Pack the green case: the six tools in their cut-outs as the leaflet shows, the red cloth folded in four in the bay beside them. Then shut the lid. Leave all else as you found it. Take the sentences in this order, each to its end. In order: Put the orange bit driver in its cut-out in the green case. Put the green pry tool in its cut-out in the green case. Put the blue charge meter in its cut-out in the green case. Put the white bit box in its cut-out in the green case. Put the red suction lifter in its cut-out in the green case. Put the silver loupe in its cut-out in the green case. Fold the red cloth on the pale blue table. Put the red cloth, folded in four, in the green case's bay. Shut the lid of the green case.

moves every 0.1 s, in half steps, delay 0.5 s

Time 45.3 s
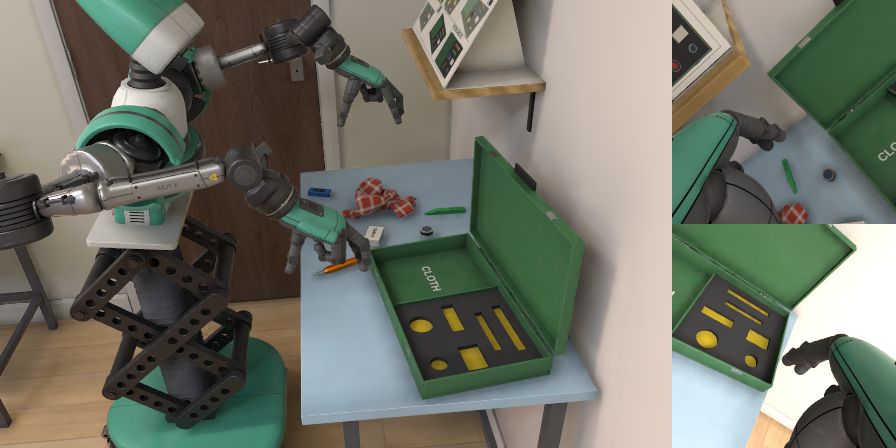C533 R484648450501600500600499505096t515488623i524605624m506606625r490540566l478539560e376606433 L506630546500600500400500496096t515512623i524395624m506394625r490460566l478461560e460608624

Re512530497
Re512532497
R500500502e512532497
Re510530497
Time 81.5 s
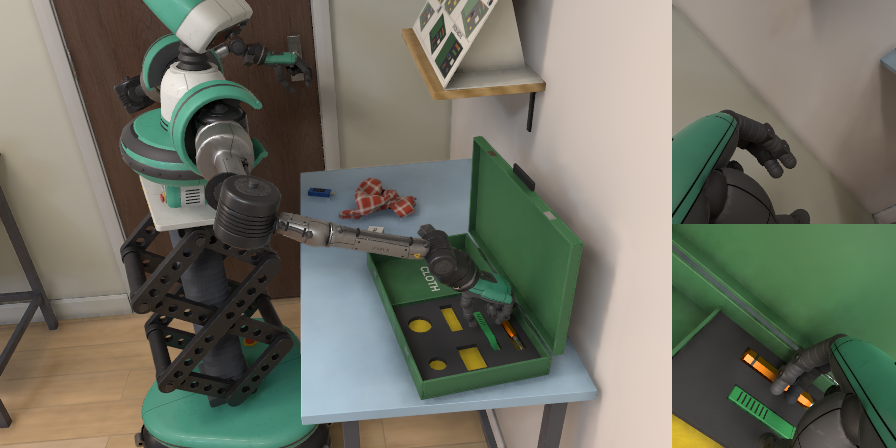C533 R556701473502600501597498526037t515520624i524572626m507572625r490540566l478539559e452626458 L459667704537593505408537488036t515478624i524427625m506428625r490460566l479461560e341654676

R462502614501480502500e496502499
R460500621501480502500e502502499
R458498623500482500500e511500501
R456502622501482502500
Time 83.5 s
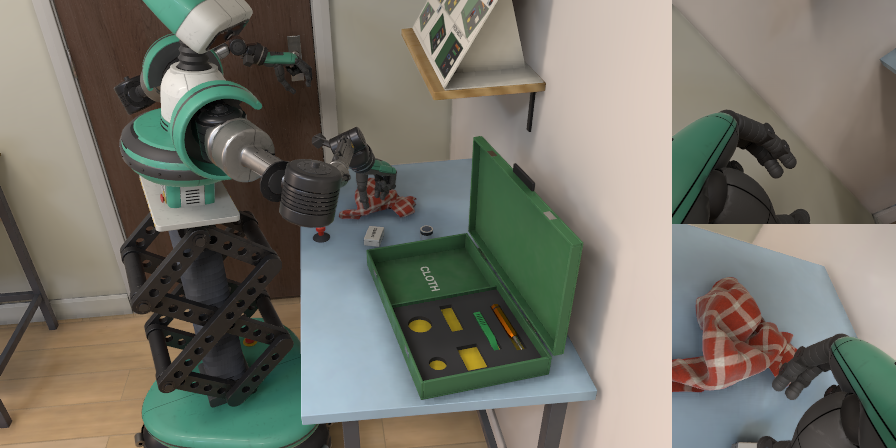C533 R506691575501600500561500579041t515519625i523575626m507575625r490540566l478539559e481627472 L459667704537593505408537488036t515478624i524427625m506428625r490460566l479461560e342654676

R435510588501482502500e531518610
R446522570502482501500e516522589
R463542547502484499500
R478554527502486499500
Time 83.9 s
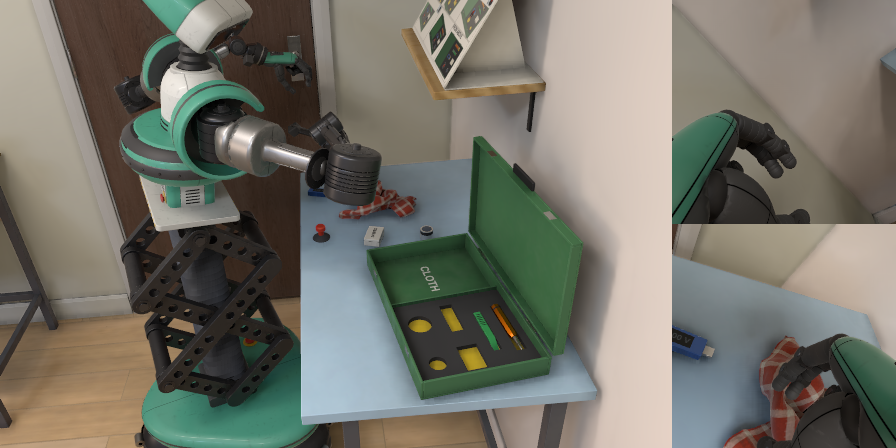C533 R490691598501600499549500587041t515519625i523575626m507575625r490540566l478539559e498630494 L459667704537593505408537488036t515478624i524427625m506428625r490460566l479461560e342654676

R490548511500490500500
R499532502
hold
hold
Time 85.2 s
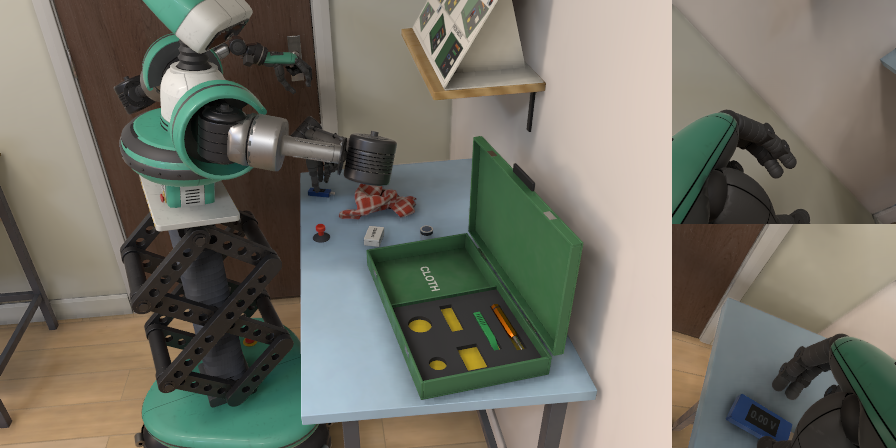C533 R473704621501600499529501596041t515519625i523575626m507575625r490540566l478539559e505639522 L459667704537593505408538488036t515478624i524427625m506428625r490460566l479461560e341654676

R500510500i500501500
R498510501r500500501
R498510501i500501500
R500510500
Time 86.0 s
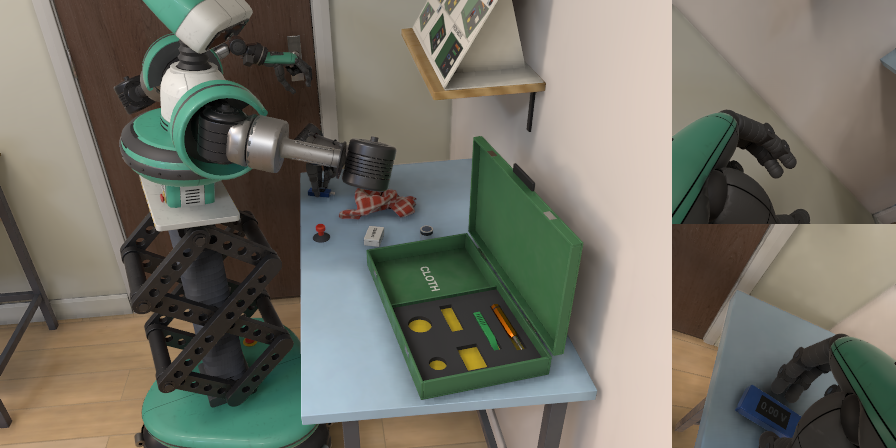C533 R473708619500600500528500596034t515523624i523572625m506572625r490540566l479539559e504642520 L459667704537593505408538488036t515478624i524427625m506428625r490460566l479461560e341654676

Rm500501501
hold
hold
R500500500
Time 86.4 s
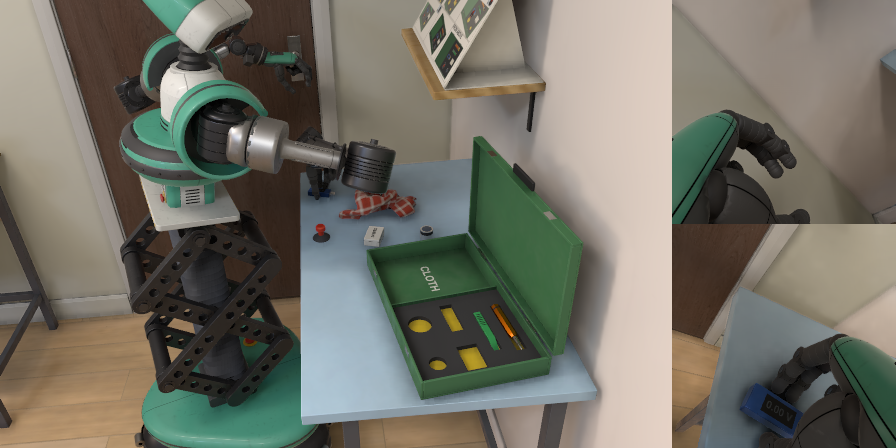C533 R473709620500600501528499596034t515522624i524571625m506571625r490540566l479539559e504643521 L459667704537593505408538488036t515478624i524427625m506428625r490460566l479461560e341654676

hold
hold
R501496502
Rt500505500i500495500m500494500
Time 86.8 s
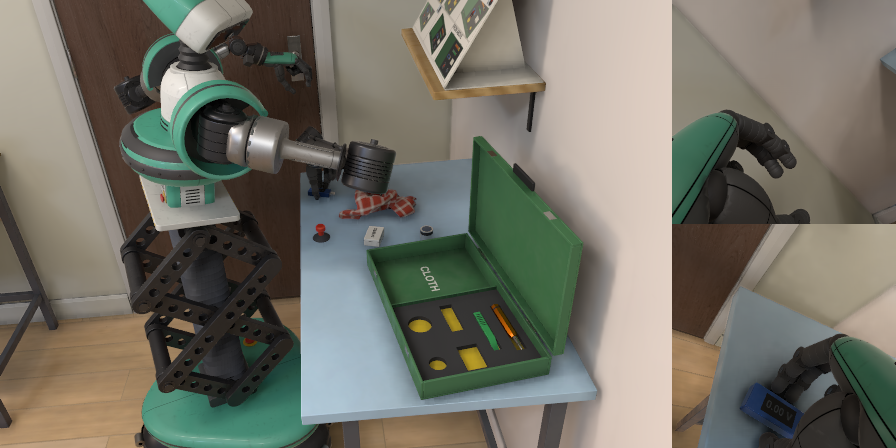C533 R473709619500600500528500596035t515522624i524572625m506572625r490540566l479539559e504643520 L459667704537593505408538488036t515478624i524427625m506428625r490460566l479461560e341654676

Rt500511500i500489500m500489500
Rt500511500i500489500m500487500
Rt500509500m500494500
Rt501504498i499499499m500498498r500500499
Rt501513495i499496498m500495496r500500497l500501498
Rt502521493i498491497m499490495l500500497
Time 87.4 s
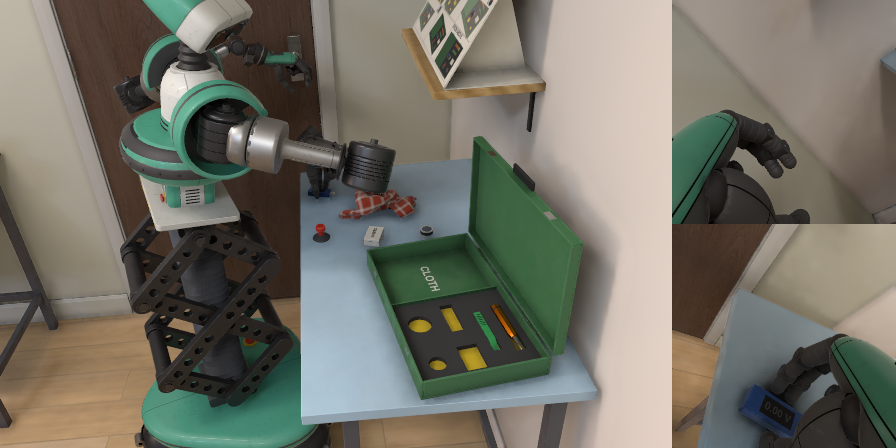C533 R473709620500600500528500596030t515524624i524569625m506569626r490540566l479539559e504643521 L459667704537593505408538488036t515478624i524427625m506428625r490460566l479461560e341654676

Rt502522492i499489496m499489495r500500497
R500492500r500500497l501500498
R500482500500502500500m500489496r500500497l501501498
R503462497500504500500t502521493r500500497l501501498
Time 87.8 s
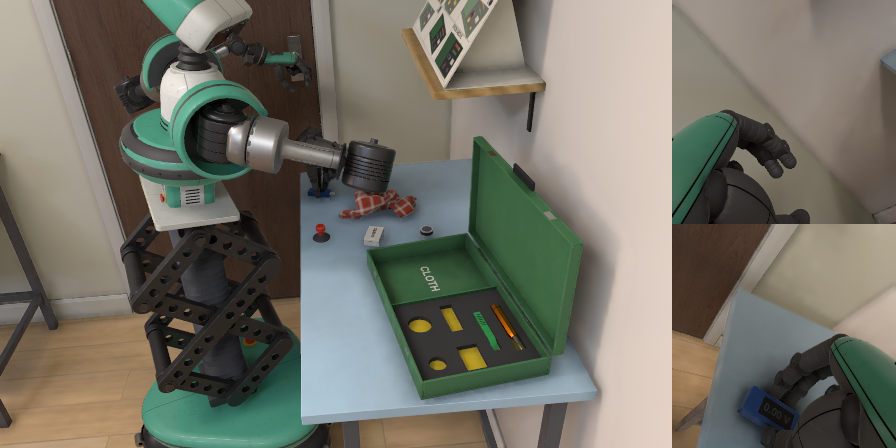C533 R473709620500600500528500596021t515528625i524564626m506564626r490540566l479539559e504642521 L459667704537593505408538488036t515478624i524427625m506428625r490460566l479461560e341654676

R506440492500506500500r500500497l500500498
R513430480500508500500l500500498
R526434464500510500500i498490497r500501497l500500498e499458457
R541452444500510500500e490458426
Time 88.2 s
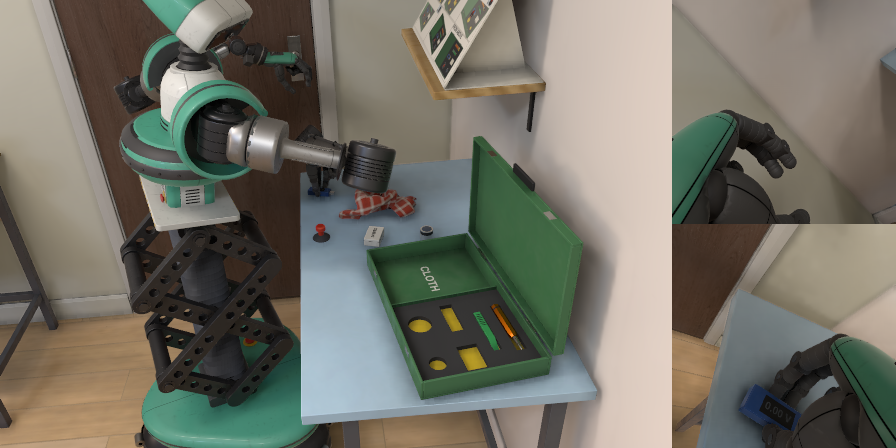C533 R473708620500600500528500596019t515530624i524564625m506563625r490540562l479539556e504642521 L459667704537593505408538488036t515478624i524427625m506428625r490460566l479461560e341654676

R556472423500508500500
R566488408498506501500r499501499l500501499
R571496400500506500500
R571500400500508500500
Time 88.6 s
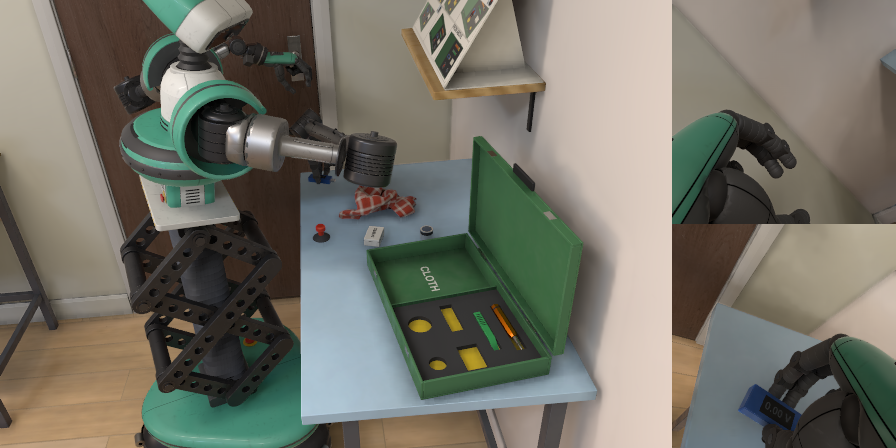C533 R475695617500600501533499594019t515530624i524563625m507563625r491540559l479540553e505637517 L459667704537593505408538488036t515478624i524427625m506428625r490460566l479461560e341654676

R571500400500508500500m499488495r500501499l500501499
R571500400500508500500
R570500396500508500500
R567500395498508501500
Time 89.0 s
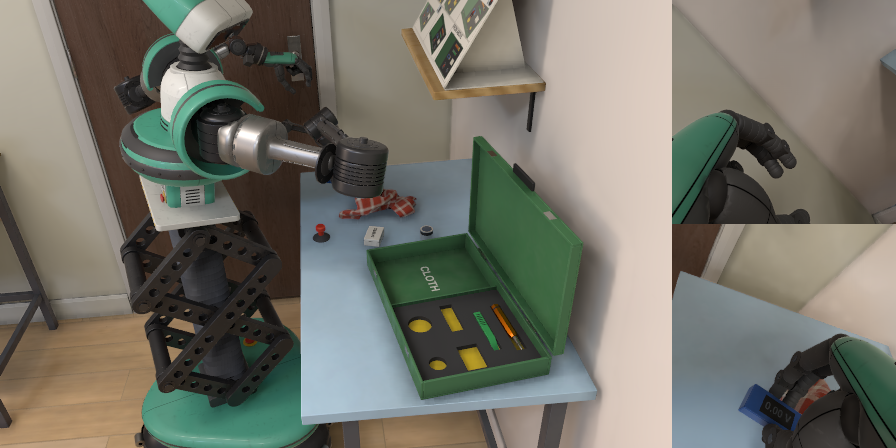C533 R488690599500600500538500592019t515530624i524564625m507563625r490541557l479540552e499630497 L459667704537593505408538488036t515478624i524427625m506428625r490460566l479461560e342654676

R563500394498506501500
R560500393500512500500
R555500390499522498500
R553500388498530499500e428500472 Le500500500
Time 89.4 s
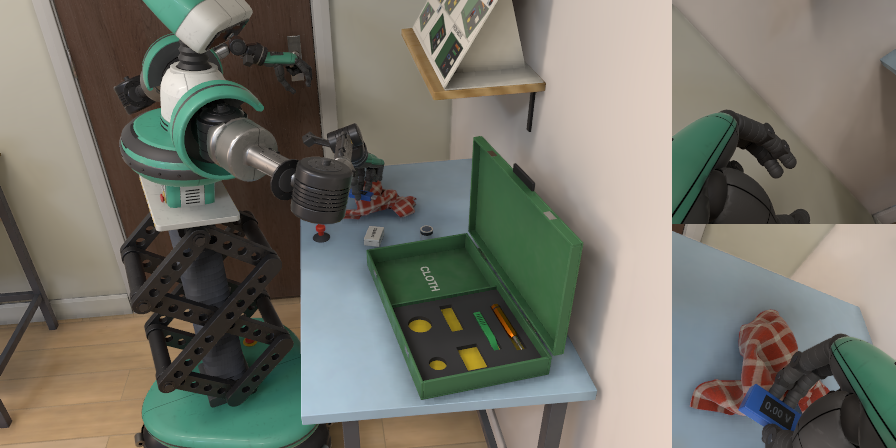C533 R503690578500600501544499590019t515530624i524564625m506563625r490542556l478542551e483628474 L459667704537593505408538488036t515478624i524427625m506428625r490460566l479461560e341654676

R550500387498534501500
R546500386500536500500
R542502385498538501500
R541500383498538501500e450504491
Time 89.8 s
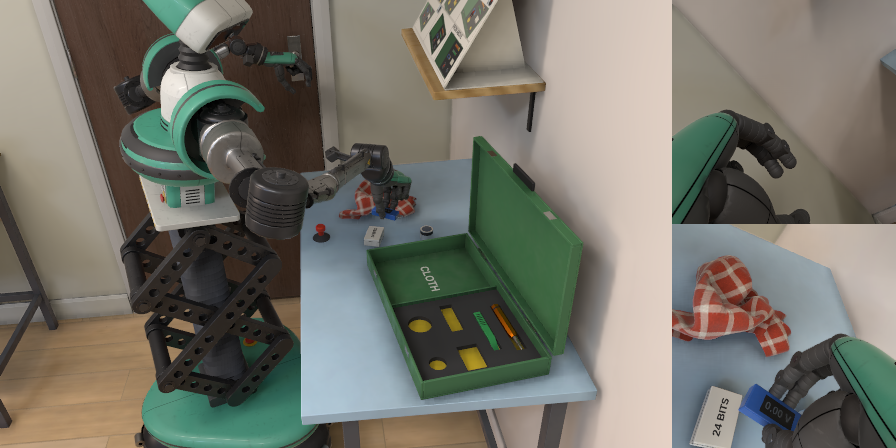C533 R516690555500600501551499586019t515530624i524564625m506563625r490542556l478542551e465626462 L459667704537593505408538488036t515478624i524427625m506428625r490460566l479461560e341654676

R539500382498538501500
R537500382500538500500
R537498382499538498500
R534500389498536499500e483502498
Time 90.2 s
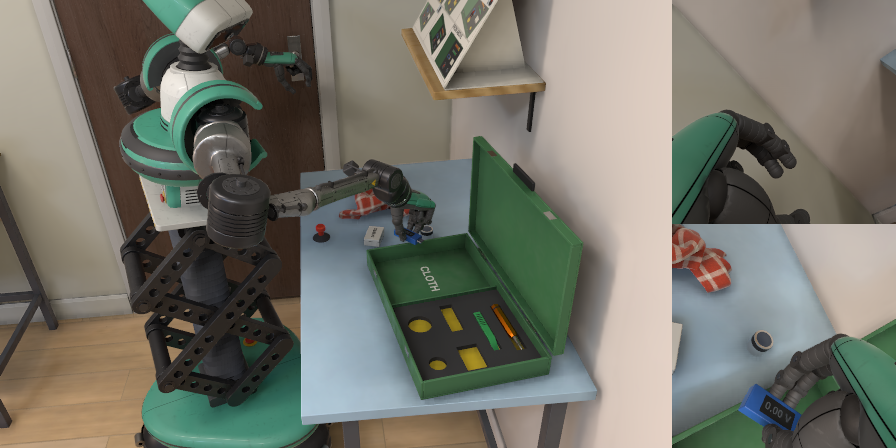C533 R527691530500600501571499570019t515530624i524564625m506563625r490542556l478542551e450625457 L459667704537593505408538488036t515478624i524427625m506428625r490460566l479461560e341654676

R531502400498532501500
R526512419498528501500
R518530443498524501500
R510538468498520499500
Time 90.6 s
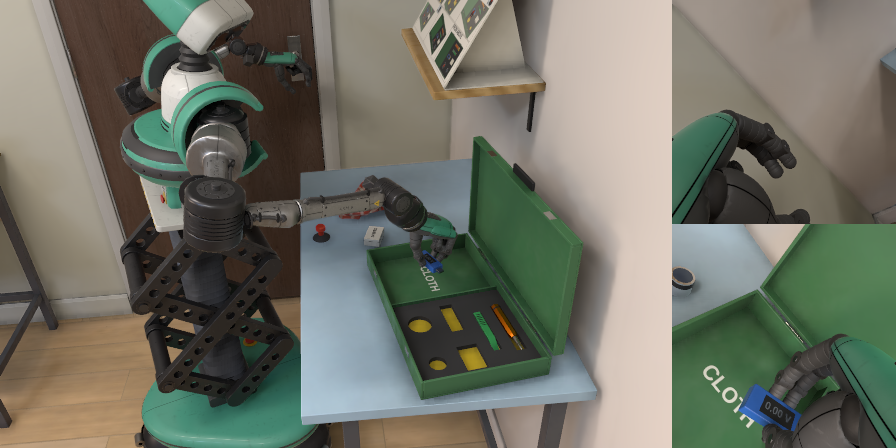C533 R535691505500600501588500547019t515530624i524564625m506563625r490542556l478542551e441625456 L459667704537593505408538488036t515478624i524427625m506428625r490460566l479461560e342654676

R503534487499512498500
R499522498500506500500
hold
hold
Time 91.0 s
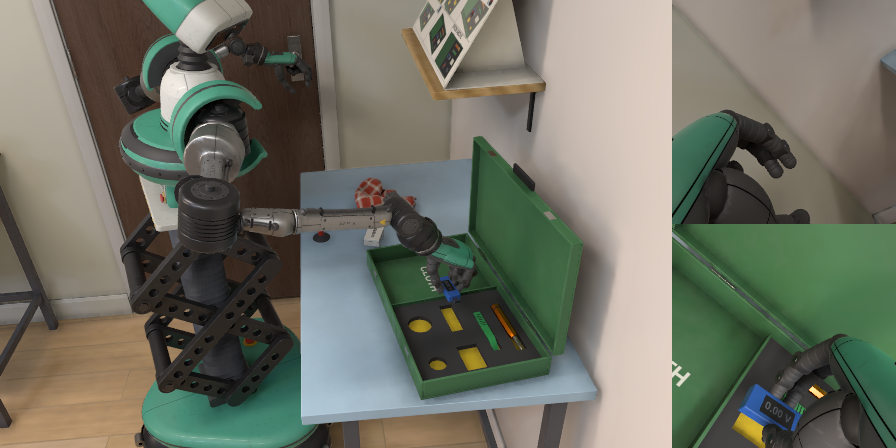C533 R541692485500600501597500526019t515530624i524564625m506563625r490542556l478542551e439625455 L459667704537593505408538488036t515478624i524427625m506428625r490460566l479461560e342654676

hold
R500502500
R498506501499496498500
R496508501498494499500
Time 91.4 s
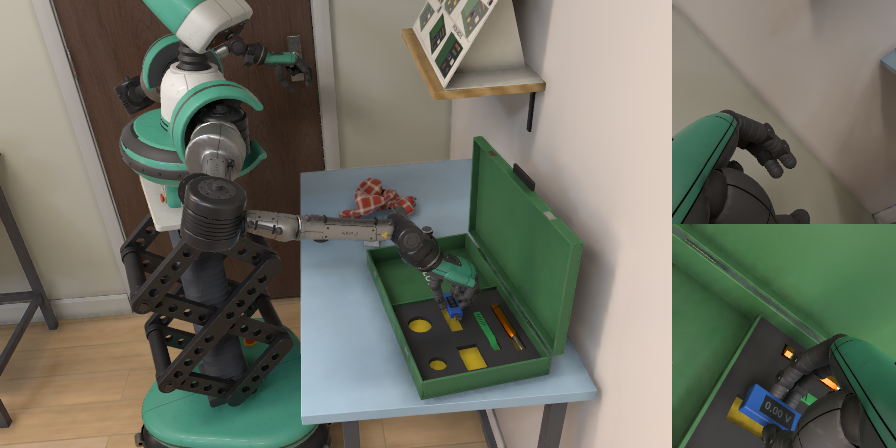C533 R542699482500600501598500518019t515530624i524564625m506563625r490542556l478542551e440625456 L459667704537593505408538488036t515478624i524427625m506428625r490460566l479461560e342654676

R496510501498494501500
R498510501
R500510500
R499512498
R499512498
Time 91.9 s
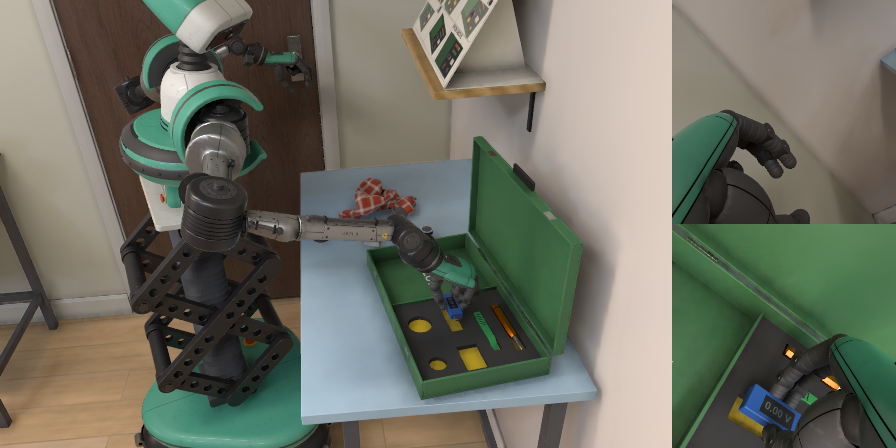C533 R542699482500600500598500519019t515530624i524564625m506563625r490542556l478542551e440625456 L459667704537593505408538488036t515478624i524427625m506428625r490460566l479461560e342654676

R500510500
R501510502
R500508500
R500498500
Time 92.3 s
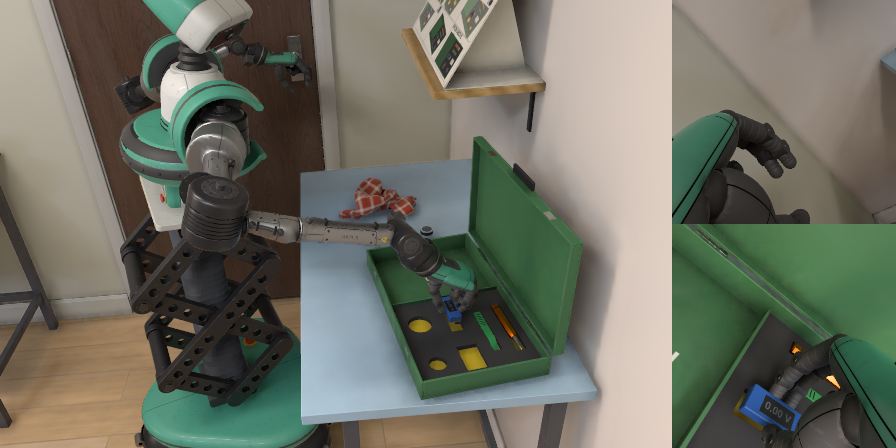C533 R542702483500600500598500521019t515530624i524564625m506563625r490542556l478542551e441625456 L459667704537593505408538488036t515478624i524427625m506428625r490460566l479461560e342654676

hold
R500500500
hold
hold
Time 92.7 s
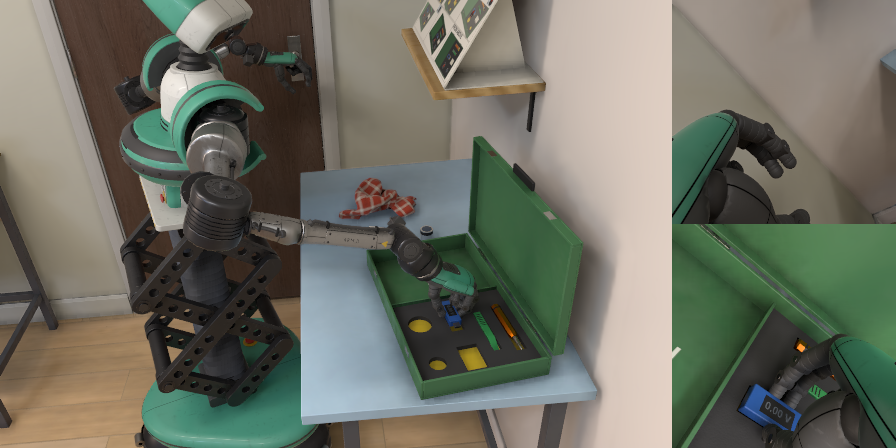C533 R542704482500600500598500521019t515530624i524563625m506563625r490542556l478542551e442625456 L459667704537593505408538488036t515478624i524427625m506428625r490460566l479461560e342654676

hold
Rt501518495i499491498m499490496
Rt500508498i499496499m500496498
Rt500499500i500501500m500501500
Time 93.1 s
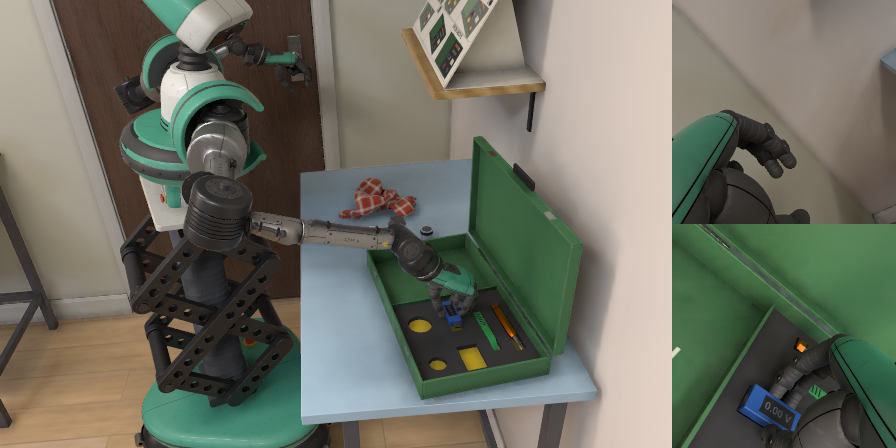C533 R542704482500600500598500521019t515530624i524563625m506563625r490542556l478542551e442625456 L459667704537593505408538488036t515478624i524427625m506428625r490460566l479461560e342654676

hold
Rt500499500i500502500m500502500
Rt500499500i500503500m500502500
Rt500497500i500504500m500504500
hold
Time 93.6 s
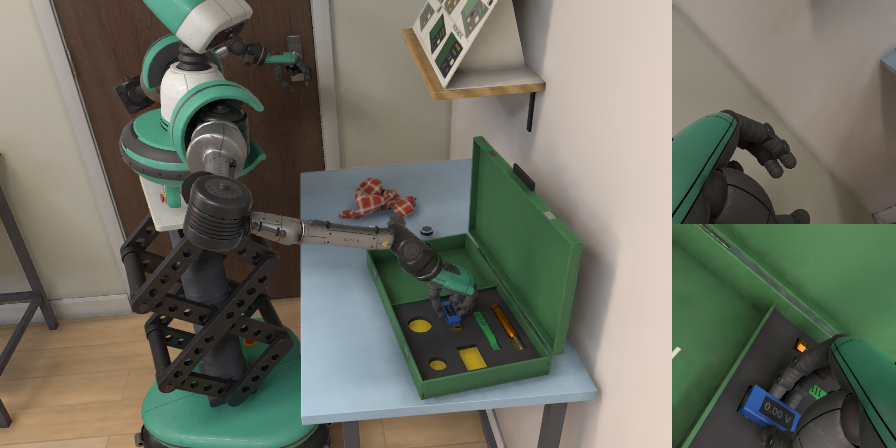C533 R542704482500600500598500521020t515529624i524563625m506563625r490542556l478542551e442625456 L459667704537593505408538488036t515478624i524427625m506428625r490460566l479461560e342654676

Rt500498500
hold
hold
R498488501
R496474499t500497500i500503500m500504500r500499502l500499501
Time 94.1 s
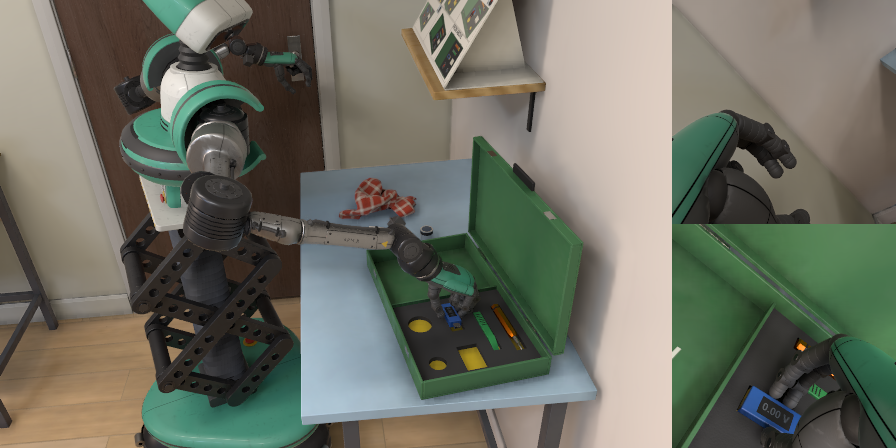C533 R542704482500600500598500521025t515526624i524567625m506566625r490542556l478542551e442625456 L459667704537593505408538488036t515478624i524427625m506428625r490460566l479461560e342654676

R487454497t500492500i500509500m500509500r500499504l500499504
R477442500500498500500t500488500i500513500m500513500l500499503
R473448514500486500500t500490500i500510500r500499506l501499505
R472462528500470500500r500499505l500500503
R473480547502454499500r500499505l500500503e485510500
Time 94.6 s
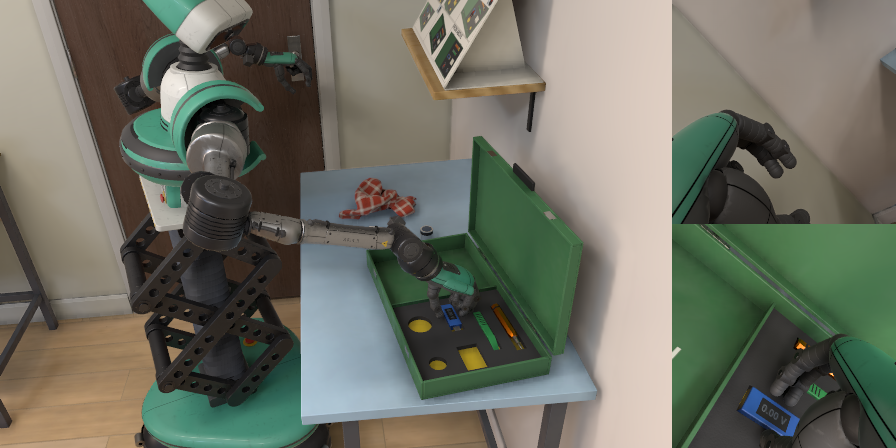C533 R542703482500600500598500521029t515525624i524569625m506568625r490542556l478542551e442624456 L459667704537593505408537488036t515478624i524427625m506428625r490460566l479461560e342654676

R475492561502440499500r500500502l500500502e500518500
R475498569500434500500r500500502
R476500571501434502500
R475500569502434501500l500500501
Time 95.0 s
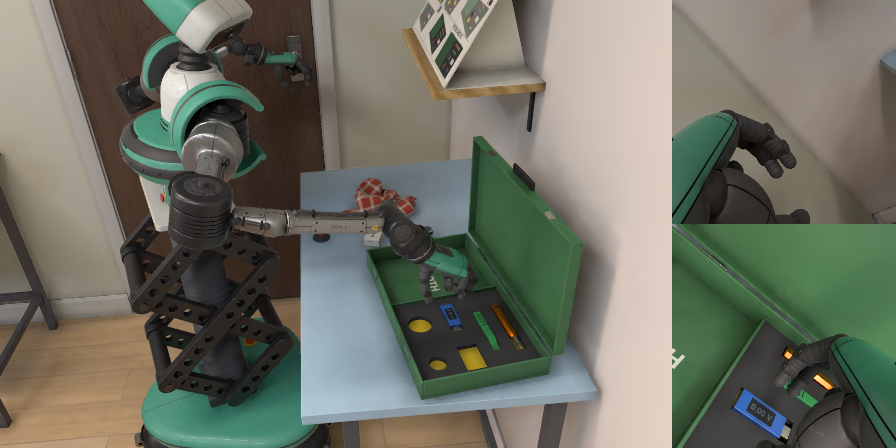C533 R537693483500600499597500525051t515514624i524580625m506580625r490541561l478540555e435623455 L459667704537593505408538488036t515478624i524427625m506428625r490460566l479461560e342654676

R475500569502432499500
R475502569500432500500
R476500571501434502500l501499501
R476500571502434501500
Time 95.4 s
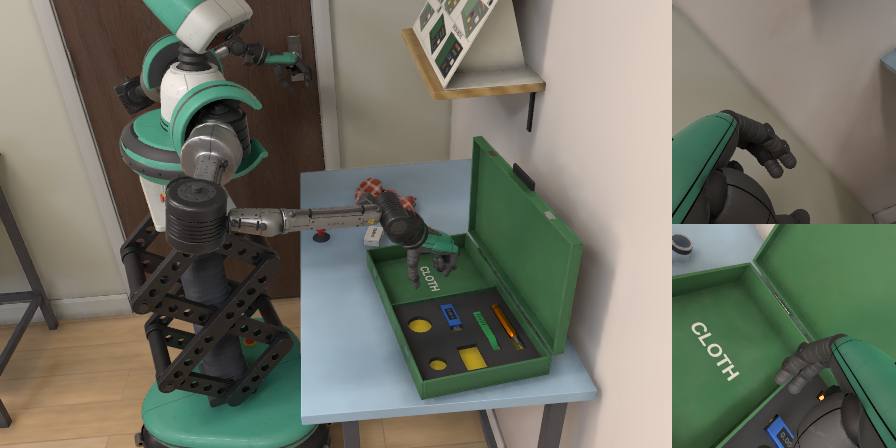C533 R531690495501600499579500562055t515512624i524582625m506582625r490540565l478540558e434625455 L459667704537593505408537488036t515478624i524427625m506428625r490460566l479461560e342654676

R475500569502434501500
R475500569500434500500
R473500569500434500500
R473500569500434500500
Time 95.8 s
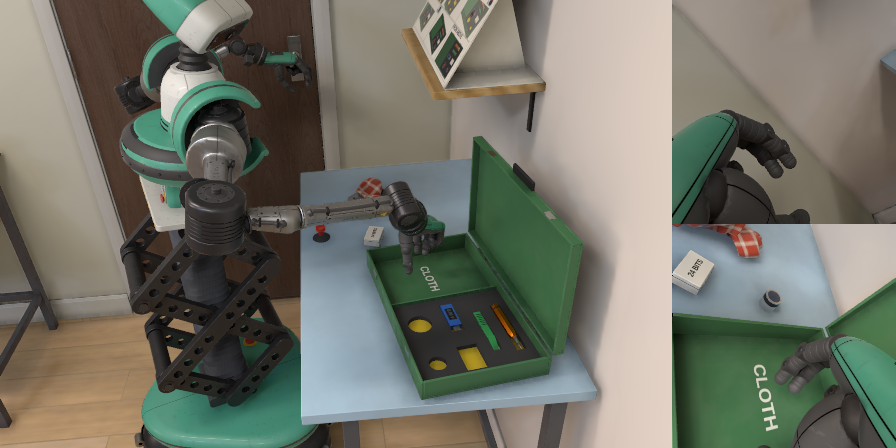C533 R526690510501600499540500592055t515512624i524582625m506582625r490540566l478540559e442627456 L459667704537593505408538488036t515478624i524427625m506428625r490460566l479461560e342654676

R475500569500434500500
R476498571501434502500
R475498569501436502500
R475500569502436501500e577490556
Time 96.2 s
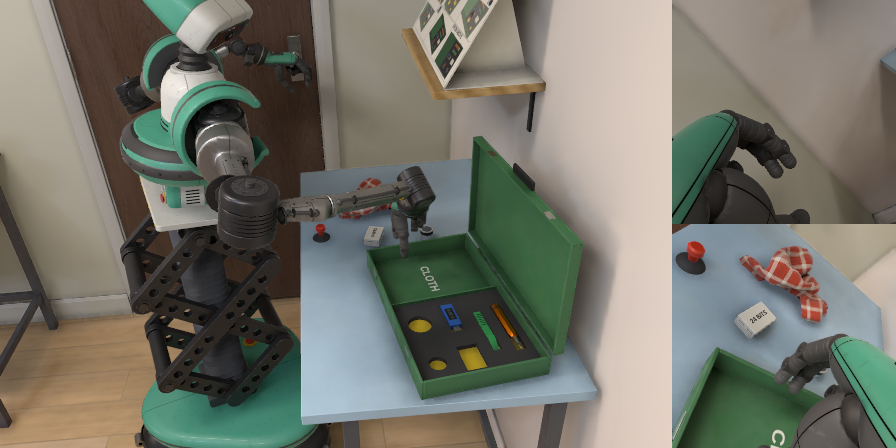C533 R520690525501600500491500600055t515512624i524582625m506582625r490540566l479539560e456626459 L459667704537593505408538488036t515478624i524427625m506428625r490460566l479461560e342654676

R475502569502434499500
R477506562500434500500
R479518553500438500500
R484534542500458500500
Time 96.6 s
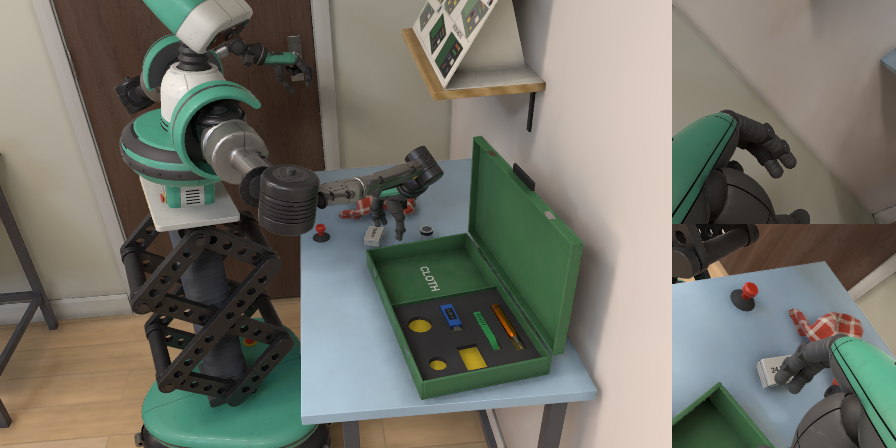C533 R515690540501600500444501583055t515512624i524582625m506582625r490540566l479539560e472626466 L459667704537593505408537488036t515478624i524427625m506428625r490460566l479461560e342654676

R487548528500480500500e529508540
R493544514
R499530502
R498516499
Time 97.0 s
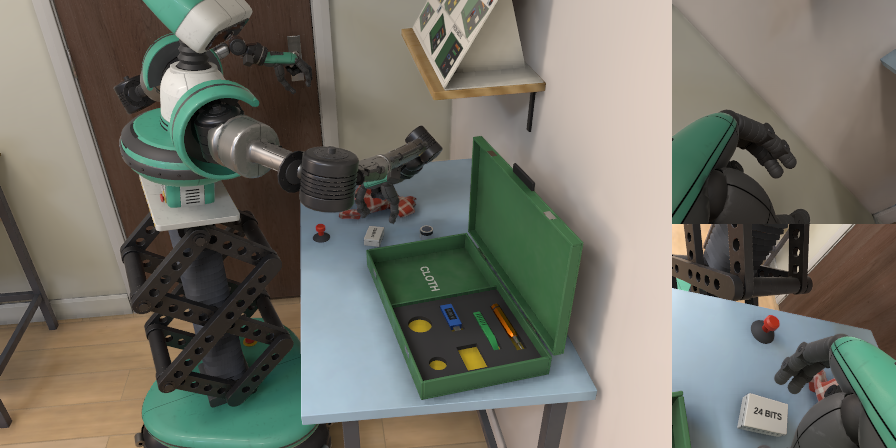C533 R509691554500600500412500547055t515512624i524582625m506582625r490540566l479539560e488624479 L459667704537593505408538488036t515478624i524427625m506428625r490460566l479461560e341654676

hold
hold
hold
hold
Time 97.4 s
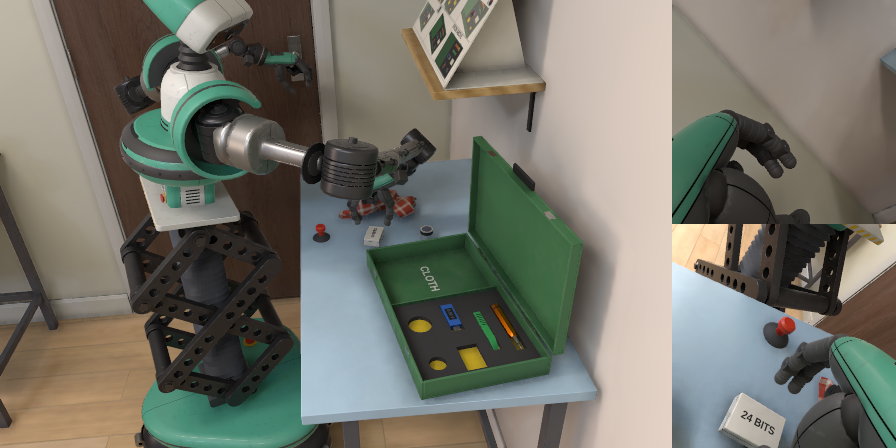C533 R507699561500600500404500528055t515512624i524582625m506582625r490540566l479539560e495626488 L459667704537593505408537488036t515478624i524427625m506428625r490460566l479461560e342654676

R503504497500498500500t500503500i500497500m500497500
R507510494500496500500t501506500r500500499
R505518495t500502500i500498500m500498500r499500500
R503524497t500506500i500497500m500497500r500500499l500500499
R500522500t500499500i500499500m500499500r500500501l500501500
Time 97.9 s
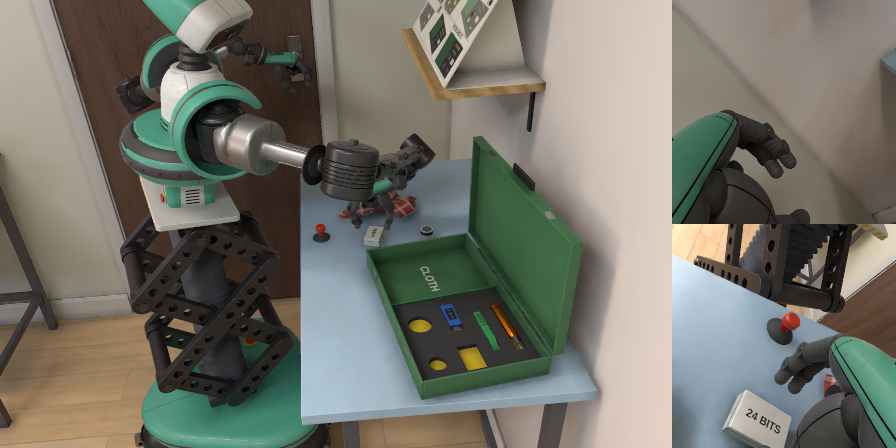C533 R507702561500600500404500528055t515512624i524582625m506582625r490540566l479539560e495627488 L459667704537593505408538488036t515478624i524427625m506428625r490460566l479461560e342654676

R500516500t500501500i500498500m500498500r501500500l501500500
R500510500t500506500i500493500m500493500l500500501
Rt500511500i500488500m500488500
Rt500511500i500489500m500489500r499500500
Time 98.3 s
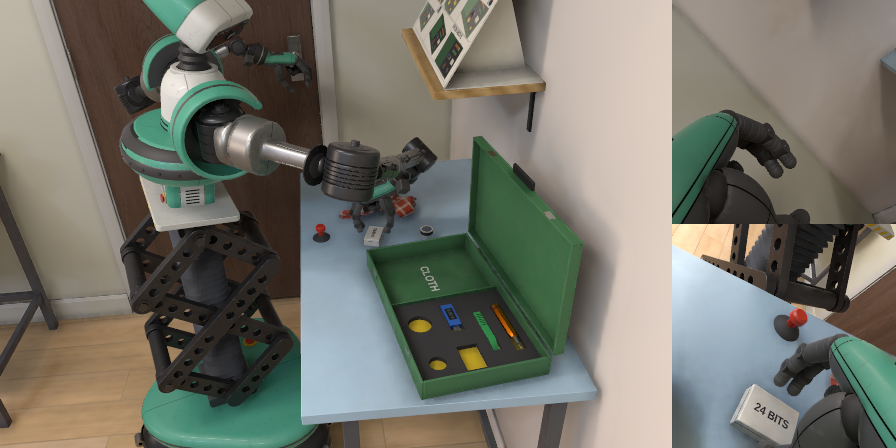C533 R508704560500600500404500526049t515516624i524579625m506579625r490540566l479539560e495628489 L459667704537593505408538488036t515478624i524427625m506428625r490460566l479461560e342654676

Rt500503499i499499499m500499499r499500499l500500499
Rt501513497i499497499m500497498r499500497l500500497
Rt502522494i499494498m500493496r500500497l501500497
Rt502522494i499491498m500491497r500500497
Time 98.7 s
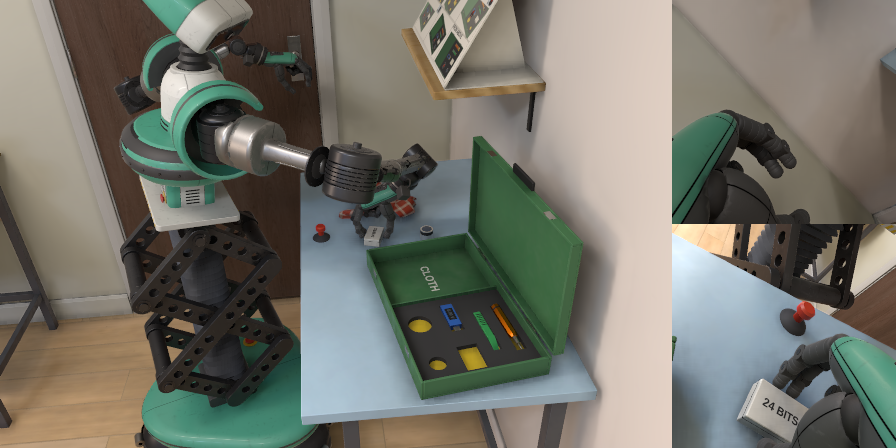C533 R508708560500600500404500526040t515519624i524574625m506574625r491540566l479539560e496629490 L459667704537593505408538488036t515478624i524427625m506428625r490460566l479461560e342654676

R500496500t502522494i499488497m499488496r500500497l501501497
R500486500
R499474498r500500497
R502452493r500501497l500500498
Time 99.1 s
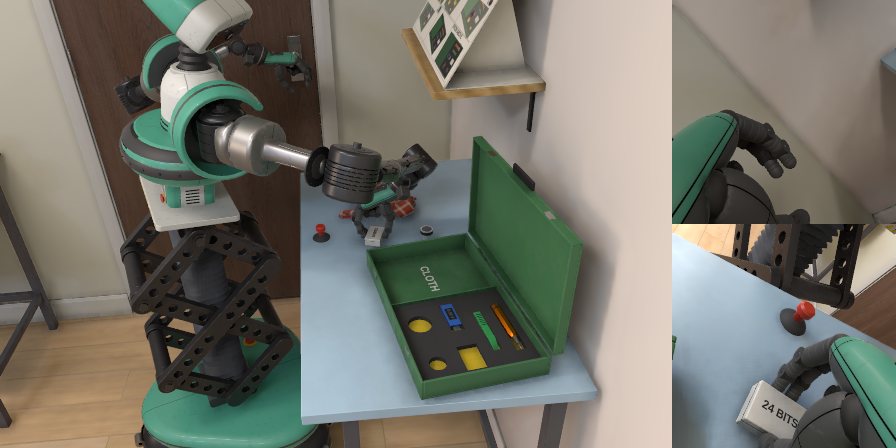C533 R508708560500600500404500526034t515523624i524572625m506572625r490540564l478539558e496629490 L459667704537593505408538488036t515478624i524427625m506428625r490460566l479461560e342654676

R505434486500502500500
R509434473500516500500r500501497l500500498
R515446455501532502500
R523464438501548502500r500501498l500501498
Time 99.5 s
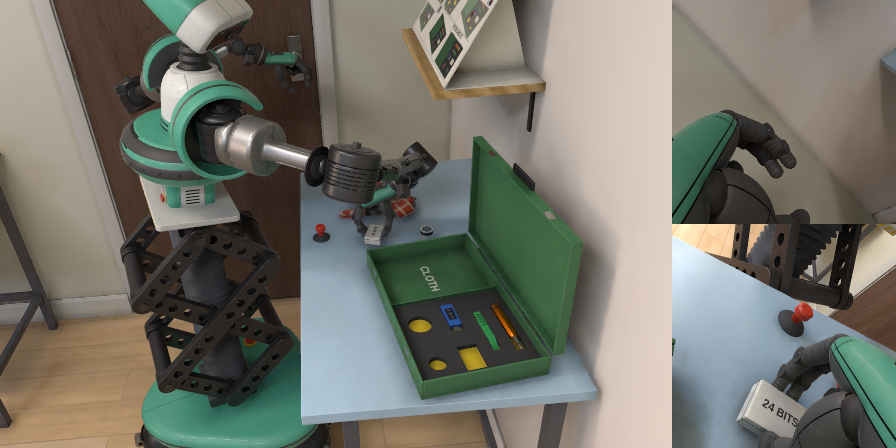C533 R508706560500600500404500526033t515523624i524571625m506571625r490540561l479540555e496629490 L459667704537593505408537488036t515478624i524427625m506428625r490460566l479461560e342654676

R528480426500560500500
R530492417498566501500
R532498411498566501500t501522494r500502499l500501499
R533500408498566501500
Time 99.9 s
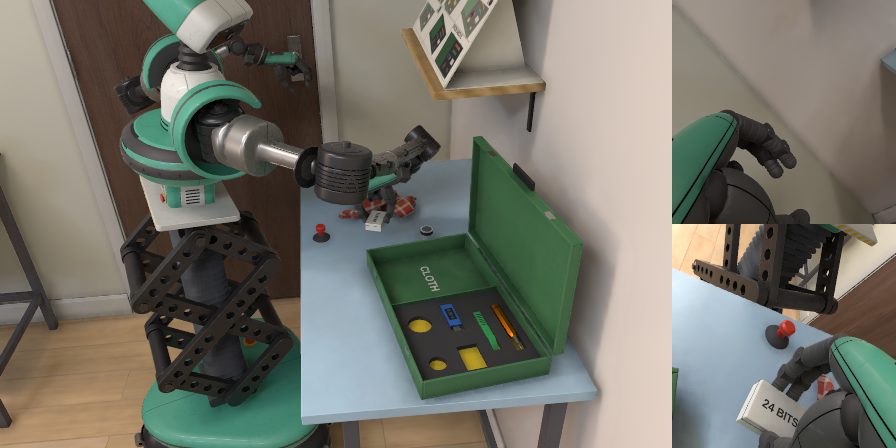C533 R509693556501600500406500534033t515523624i524571625m506571625r490541558l478540553e492626484 L459667704537593505408538488036t515478624i524427625m506428625r490460566l479461560e342654676

R533500408500566500500
R532500411500564500500
R532500411498564501500e433508473 Le500500500
R532500411498566501500e436512478
